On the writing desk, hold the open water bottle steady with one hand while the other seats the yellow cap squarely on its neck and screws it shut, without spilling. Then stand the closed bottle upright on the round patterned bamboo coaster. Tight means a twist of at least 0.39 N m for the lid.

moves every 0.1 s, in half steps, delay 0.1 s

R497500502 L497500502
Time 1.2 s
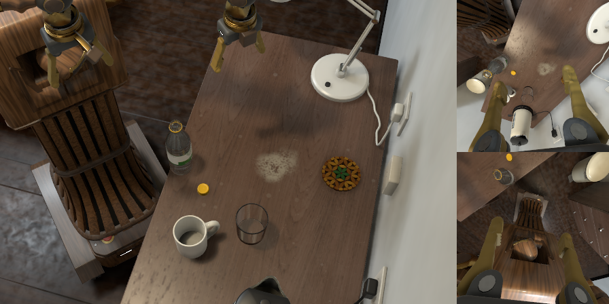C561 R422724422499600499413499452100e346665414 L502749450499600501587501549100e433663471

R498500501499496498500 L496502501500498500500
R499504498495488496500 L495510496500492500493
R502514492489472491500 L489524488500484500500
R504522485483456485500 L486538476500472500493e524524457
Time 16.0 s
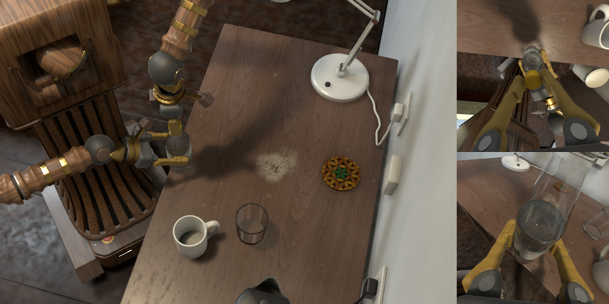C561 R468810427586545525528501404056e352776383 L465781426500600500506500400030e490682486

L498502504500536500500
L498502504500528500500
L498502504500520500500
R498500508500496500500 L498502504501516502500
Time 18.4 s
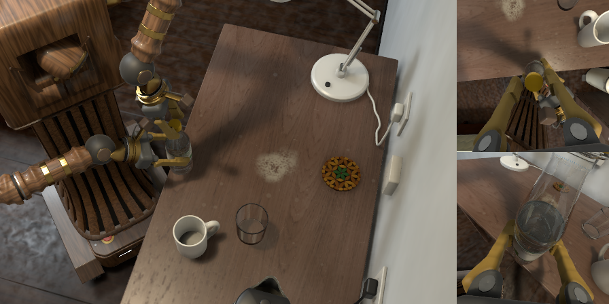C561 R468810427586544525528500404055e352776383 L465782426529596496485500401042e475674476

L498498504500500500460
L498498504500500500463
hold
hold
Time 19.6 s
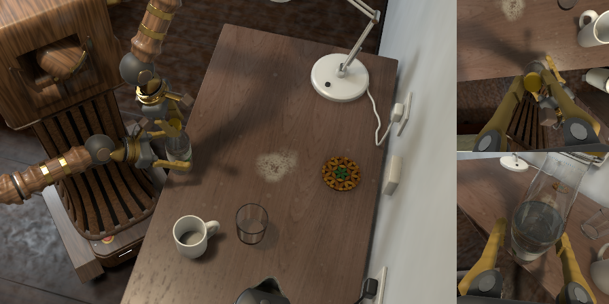C561 R468810427586544525528500404088e351776383 L465782426529596496485500401030e475674476

R474488498 L499492503
R452476493 L504486502
R432466485 L508476502e522514500
R417458483 L523470502e528516510
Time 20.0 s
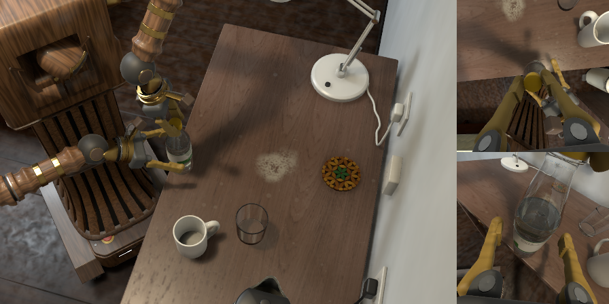C561 R463808425586544524527500404100e348776382 L466781426529596496485500401030e476674477

R410454481 L539464501e536518517
R417458483 L564468498e542522523
R431466486 L584474497e549530523
R454476492 L606484497e553538522
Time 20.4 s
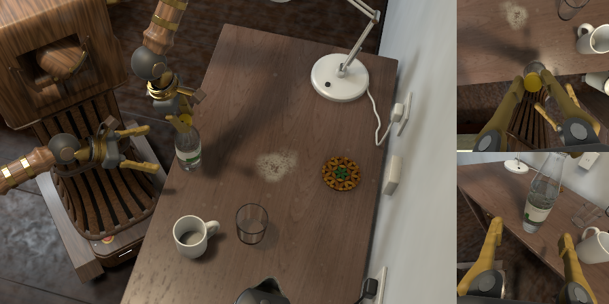C561 R448800421586544524527500404100e334770376 L474776425528596496485500401030e480674483

R474488498 L618488496e554544519
L625490496e552546513
L628490497e548548507
L629492495e545548499
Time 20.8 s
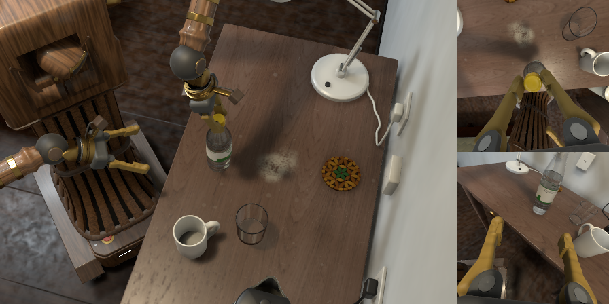C561 R444798420586544524527500404100e328767375 L494774424528596496485500401030e489679492

L629492495e539550491
L628494494e537550483
L626496495e533552473
L628496497e530552466
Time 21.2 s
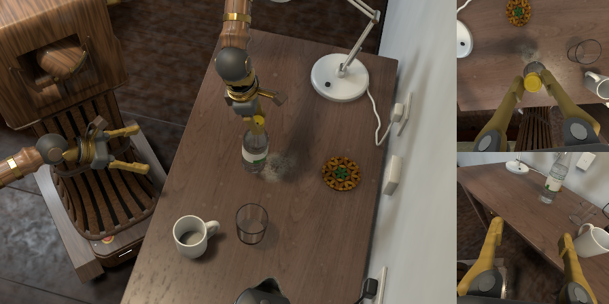C561 R444798420586544525527500404100e328767375 L517774422528596496485500401030e496686496

L628498497e527554458
L629498495e526558449
L628500494e525562440
L626500495e521566431
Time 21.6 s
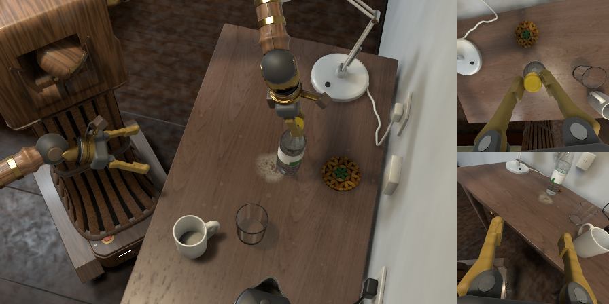C561 R444798420586544525527500404100e328767375 L543775421528596496486500401030e503696495

L625500496e517572421
L614498498e513574415
L602496497e508578408
L577496497
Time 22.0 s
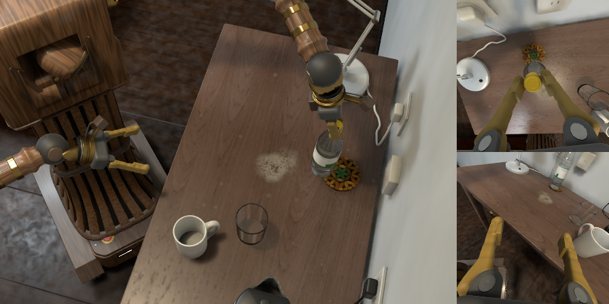C561 R444798420586544524527500404100e328767375 L562776420528596496486500401030e505703490

R497500507 L552496499
L526496499
hold
hold
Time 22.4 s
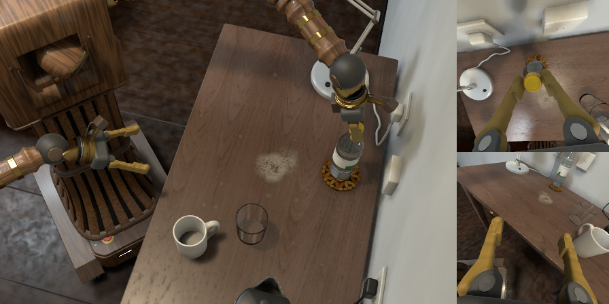C561 R444798420586544524527500404100e328767375 L572776419528596496485500401030e506709483

hold
L493492507
hold
hold
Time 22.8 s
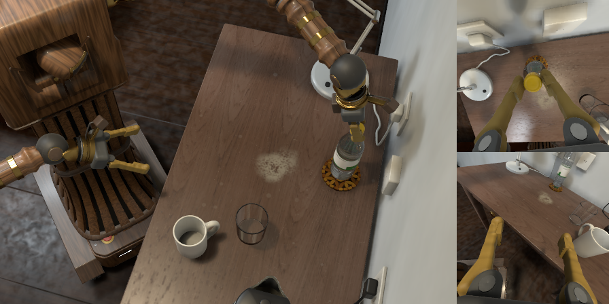C561 R444798420586544525527500404100e328767375 L572776419528596495485500401030e506710482

L493496507
L494500506
L494502506
L494504506
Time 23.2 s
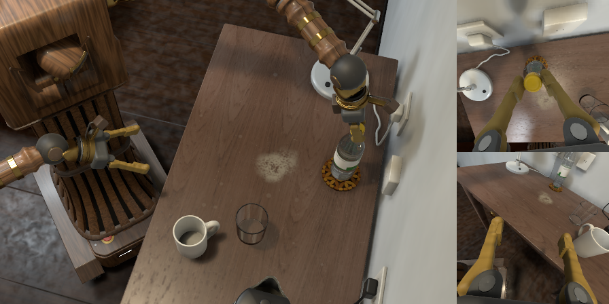C561 R444798420586544525527500404100e328767375 L573777419528596495485500401030e506710482

L494504506
L493506507
L493506507
L494506509
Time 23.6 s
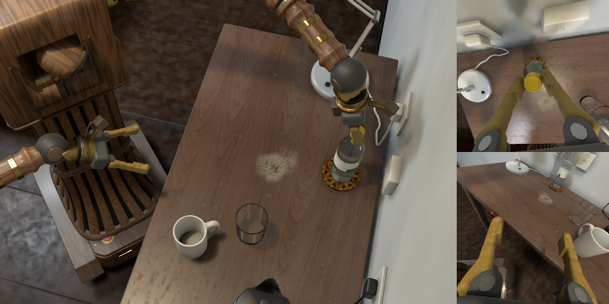C561 R444798420586544525527500404100e328767375 L573779418528596495485500401030e506711481

L494506509
L492506510
L492510510
R499498503500500500500 L494494509
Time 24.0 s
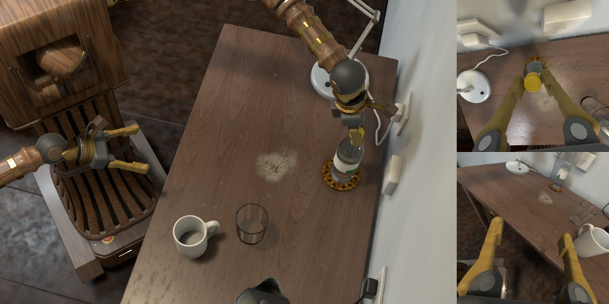C561 R444798420586544525527500404100e328767375 L573780418529596495485500401030e506712481

hold
hold
hold
hold
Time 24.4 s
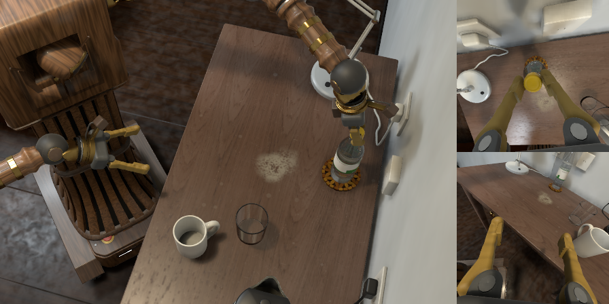C561 R444798420586544524527500404100e328767375 L573780418528596495485500401030e506712481

hold
L494496509502498499527
hold
hold
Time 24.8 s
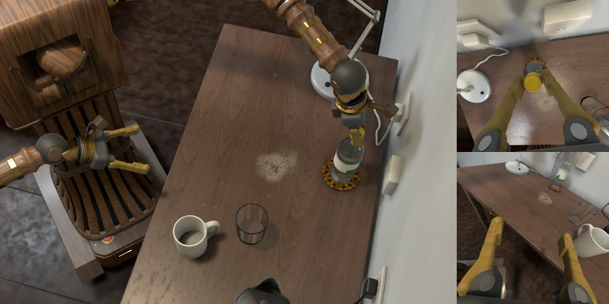C561 R444797420586544524527500404100e328767375 L573780418528596496486500401033e506712481

L492498510
hold
hold
hold
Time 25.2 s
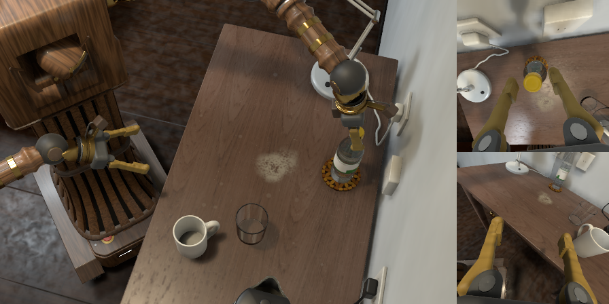C561 R444798420586544524527500404100e328767375 L573780418529596496486500401057e506712481

hold
L491488508500500500508
L487474509
L481450511499500498517
L472424512
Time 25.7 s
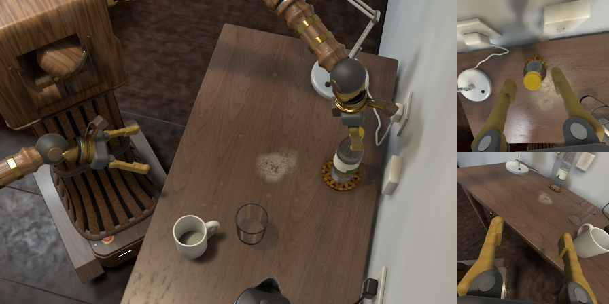C561 R444798420586544524527500404100e328767375 L572778418528596496486500401068e506711481

L467406512
L465398512
L467404512
L472420512
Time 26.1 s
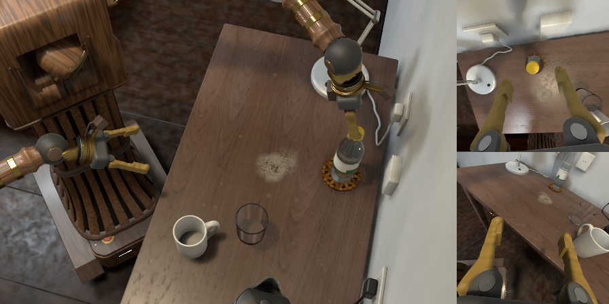C561 R444797420586544524527500404100e328767375 L567762419529596495486499401077e504702485

L479444512
L487470509
hold
hold
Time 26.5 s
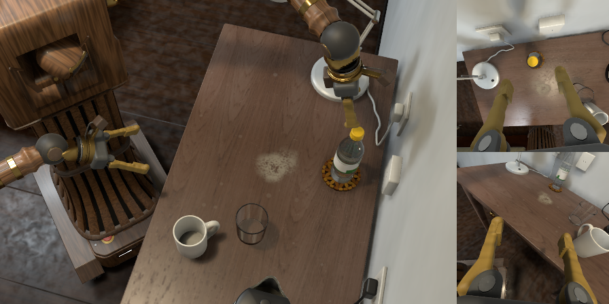C561 R444797420586544524527500404100e328767375 L565753420529596496486500401077e502697487

hold
hold
hold
hold
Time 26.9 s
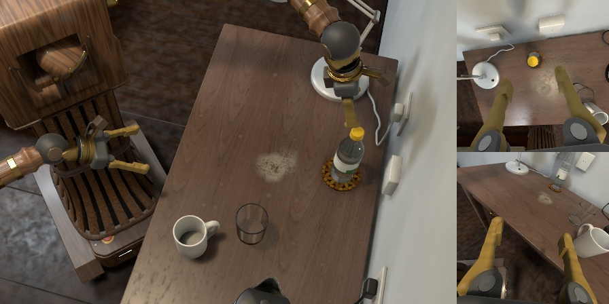C561 R444797420586544524527500404100e328767375 L565753420529596496486500401077e502697487

hold
hold
hold
hold
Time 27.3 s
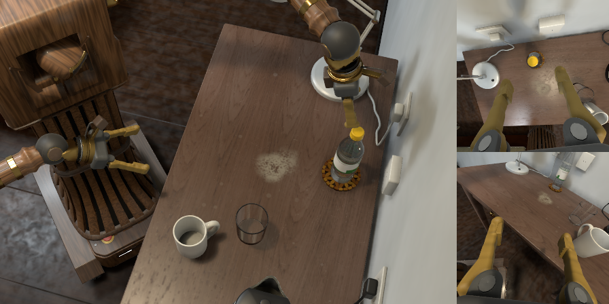C561 R444797420586544524527500404100e328767375 L565753420529596496486500401077e502697487

done
